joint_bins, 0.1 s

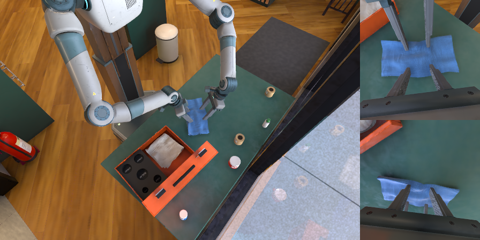R joints 50 27 -93 97 -142 53 31, 534 -16 18, 25 32 -91, -79 61 0, 60. L joints 61 18 -98 61 99 -60 -91, 589 51 18, -25 -32 -91, -79 62 0, 60. Torso joints 928. Base. Camera 920 -534 1103, -33 37 -87, 76 65 -1

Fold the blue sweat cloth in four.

128 128 128 127 128 127 127 120 128 128 128 127 128 128 127 120 128 128 128 128
